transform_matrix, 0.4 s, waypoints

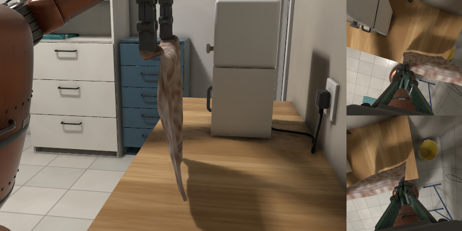R 557 -100 1016, 0 0 -100, 5 -100 0, 3. L 545 137 1016, 0 0 -100, 4 -100 0, 3. Camera 687 -682 1064, -15 95 -28, 99 15 0
right matrix: 0.999 0.045 0.003 0.557 0.045 -0.999 0.004 -0.100 0.003 -0.003 -1.000 1.016; gripper: 0.003
left matrix: 0.999 0.043 -0.002 0.545 0.043 -0.999 0.000 0.137 -0.002 0.000 -1.000 1.016; gripper: 0.003

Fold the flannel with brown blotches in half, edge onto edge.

right matrix: 0.997 0.045 0.057 0.599 0.045 -0.999 0.001 -0.098 0.056 0.002 -0.998 0.980; gripper: 0.000
left matrix: 0.997 0.043 0.060 0.586 0.043 -0.999 0.001 0.139 0.060 0.002 -0.998 0.981; gripper: 0.000
